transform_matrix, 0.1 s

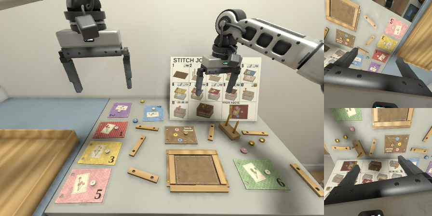R 534 -272 211, 0 0 -100, -2 100 0, 110. L 465 74 296, 0 0 -100, 0 100 0, 110. Base. Head -10 36. Camera 127 -15 453, 80 -14 -58, -17 -99 0
right matrix: -1.000 -0.024 -0.001 0.534 -0.024 1.000 0.002 -0.272 0.001 0.002 -1.000 0.211; gripper: 0.110
left matrix: -1.000 -0.001 0.000 0.465 -0.001 1.000 0.000 0.074 0.000 0.000 -1.000 0.296; gripper: 0.110
base: 0.000 0.000 0.000
head: -0.167 0.620

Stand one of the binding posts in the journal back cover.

right matrix: -1.000 -0.007 -0.001 0.536 -0.007 1.000 0.002 -0.282 0.001 0.002 -1.000 0.204; gripper: 0.070
